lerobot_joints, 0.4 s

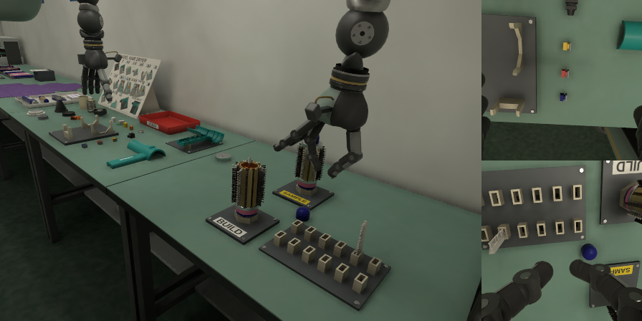R joints 98 71 -120 100 -65 4 26, 456 -435 179, 0 11 -99, -3 99 11, 14, tips 0 -17 145, 23 97 134, 0 15 147, -23 98 133. L joints -46 120 9 115 -45 3 -139, 401 436 183, 0 0 -100, 0 -100 0, 126, tips 0 76 145, 23 -74 147, 0 -74 147, -23 -74 147. Torso joints 826. Base. Camera -48 -697 404, 67 64 -38, 70 -71 4
{"right_j1.pos": 98.3, "right_j2.pos": 71.5, "right_j3.pos": -119.8, "right_j4.pos": 99.8, "right_j5.pos": -65.2, "right_j6.pos": 4.3, "right_j7.pos": 25.7, "right_grip.pos": 11, "right_thumb_x.pos": 0.0, "right_thumb_y.pos": -17.0, "right_thumb_z.pos": 144.9, "right_index_x.pos": 23.0, "right_index_y.pos": 97.1, "right_index_z.pos": 134.0, "right_middle_x.pos": 0.0, "right_middle_y.pos": 14.7, "right_middle_z.pos": 147.0, "right_ring_x.pos": -23.0, "right_ring_y.pos": 98.0, "right_ring_z.pos": 133.2, "left_j1.pos": -46.4, "left_j2.pos": 120.0, "left_j3.pos": 9.2, "left_j4.pos": 115.1, "left_j5.pos": -44.8, "left_j6.pos": 2.9, "left_j7.pos": -138.7, "left_grip.pos": 100, "left_thumb_x.pos": 0.0, "left_thumb_y.pos": 75.8, "left_thumb_z.pos": 144.9, "left_index_x.pos": 23.0, "left_index_y.pos": -74.1, "left_index_z.pos": 146.5, "left_middle_x.pos": 0.0, "left_middle_y.pos": -74.1, "left_middle_z.pos": 146.5, "left_ring_x.pos": -23.0, "left_ring_y.pos": -74.1, "left_ring_z.pos": 146.5, "t1.pos": 826.1, "forward.pos": 0.0, "left.pos": 0.0, "turn_left.pos": 0.0}

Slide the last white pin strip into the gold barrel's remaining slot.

{"right_j1.pos": 92.7, "right_j2.pos": 71.9, "right_j3.pos": -120.7, "right_j4.pos": 84.4, "right_j5.pos": -60.5, "right_j6.pos": 8.7, "right_j7.pos": 12.8, "right_grip.pos": 11, "right_thumb_x.pos": 0.0, "right_thumb_y.pos": -17.5, "right_thumb_z.pos": 144.8, "right_index_x.pos": 23.0, "right_index_y.pos": 100.2, "right_index_z.pos": 131.9, "right_middle_x.pos": 0.0, "right_middle_y.pos": 14.9, "right_middle_z.pos": 147.1, "right_ring_x.pos": -23.0, "right_ring_y.pos": 102.7, "right_ring_z.pos": 129.4, "left_j1.pos": -46.5, "left_j2.pos": 120.1, "left_j3.pos": 9.2, "left_j4.pos": 115.0, "left_j5.pos": -44.8, "left_j6.pos": 2.9, "left_j7.pos": -138.7, "left_grip.pos": 100, "left_thumb_x.pos": 0.0, "left_thumb_y.pos": 75.8, "left_thumb_z.pos": 144.9, "left_index_x.pos": 23.0, "left_index_y.pos": -74.1, "left_index_z.pos": 146.5, "left_middle_x.pos": 0.0, "left_middle_y.pos": -74.1, "left_middle_z.pos": 146.5, "left_ring_x.pos": -23.0, "left_ring_y.pos": -74.1, "left_ring_z.pos": 146.5, "t1.pos": 826.0, "forward.pos": 0.0, "left.pos": 0.1, "turn_left.pos": 0.0}
